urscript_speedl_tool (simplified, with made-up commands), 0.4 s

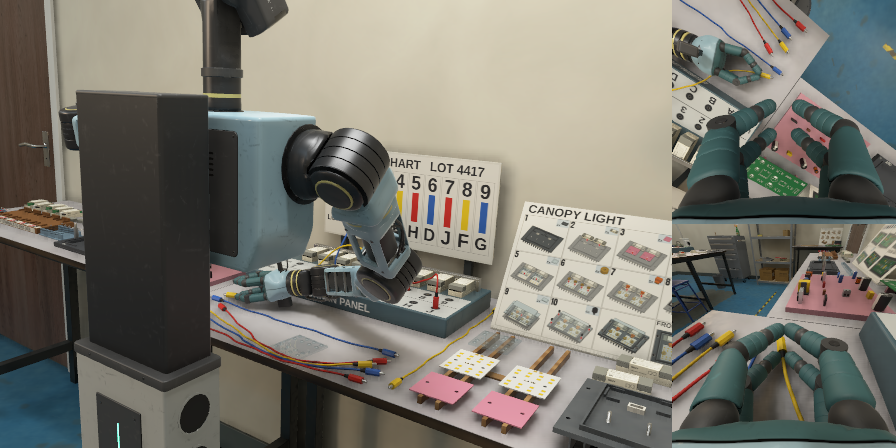R -208 471 1389, -91 23 36, 37 0 93, 0, tips 19 -6 132, 19 7 132, -19 8 132, -19 -11 133. L -283 271 1453, 0 98 -21, -100 0 1, 15, tips 19 16 131, 19 -16 131, -19 -16 131, -19 16 131. Base. Camera 504, 1 22 98, 100 -3 0

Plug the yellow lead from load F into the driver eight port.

right: speedl(in_tool([0.011, -0.002, -0.002, 0.00, 0.00, 0.00]), a=5)
right: rq_move(254)
right: set_thumb([0.000, 0.056, -0.038])
right: set_index([0.000, -0.084, -0.065])
right: set_middle([0.000, -0.081, -0.063])
right: set_ring([0.000, 0.082, -0.063])
left: speedl(in_tool([0.001, 0.000, 0.000, 0.00, 0.00, 0.00]), a=5)
left: rq_move(218)
left: set_thumb([0.000, 0.000, 0.000])
left: set_index([0.000, 0.000, 0.000])
left: set_middle([0.000, 0.000, 0.000])
left: set_ring([0.000, 0.000, 0.000])
set_base([0.000, 0.000, 0.000])
